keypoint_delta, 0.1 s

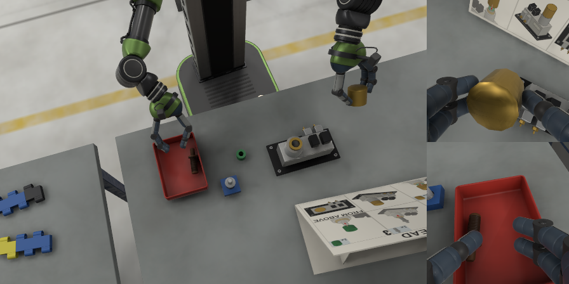R -174 954 334, 13 64 -76, -99 0 -17, 30, tips 0 -24 146, 12 23 147, -12 23 147. L 313 832 421, 38 79 -48, -79 0 -62, 41, tips 0 31 145, 12 -27 145, -12 -28 145. Base. Camera 1044, -6 94 34, 100 6 0

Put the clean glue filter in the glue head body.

R542467470473530520481529530t500500500i500500500m500500500 L500499500512501509489501491t500467487i500525491m500527490 B500500500
